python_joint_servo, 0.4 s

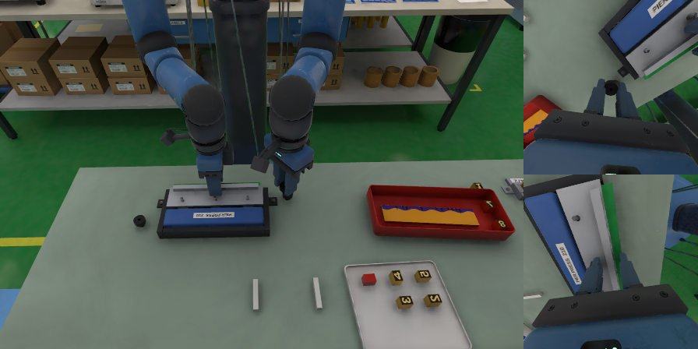R joints -29 2 101 0 -103 -63, 399 -42 55, 0 -1 -100, -100 -3 0, 32. L joints -16 2 107 0 -109 146, 428 117 89, 0 0 -100, -76 -65 0, 23. Torso joints 743. Base. Camera 889 68 631, -67 0 -74, 0 100 0
right.servo_j([-0.503, 0.026, 1.763, -0.006, -1.796, -1.101])
right.gripper.move(0.032)
left.servo_j([-0.277, 0.032, 1.864, -0.002, -1.895, 2.550])
left.gripper.move(0.023)
torso.move(0.743)
base.move(0.000, 0.000, 0.000)

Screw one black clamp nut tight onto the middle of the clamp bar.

right.servo_j([-0.380, 0.037, 1.851, -0.006, -1.891, -1.278])
right.gripper.move(0.042)
left.servo_j([-0.395, 0.081, 1.817, -0.003, -1.898, 2.668])
left.gripper.move(0.000)
